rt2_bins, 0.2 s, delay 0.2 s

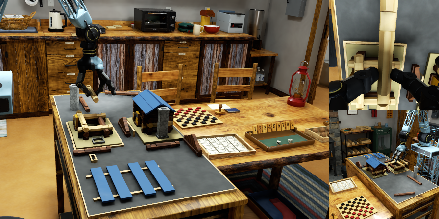R 515 89 1036, 6 1 -100, 100 1 6, 17, tips 0 -20 175, 30 95 176, 0 20 177, -30 95 176. Camera 226 -1469 1564, 37 86 -36, 93 -37 7

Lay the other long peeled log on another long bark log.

0 135 97 114 128 128 128 251 128 128 128 128 128 128 128 128 128 128 128 128
